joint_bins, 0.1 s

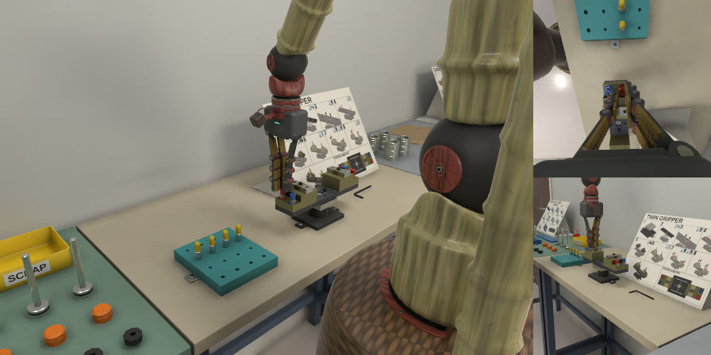R joints 28 4 36 103 0 37 72, 458 -222 130, 1 0 -100, 98 -17 1, 11. Torso joints 262. Camera -35 507 504, 55 -74 -38, -80 -60 1

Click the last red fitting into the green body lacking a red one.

128 128 128 128 128 128 128 0 128
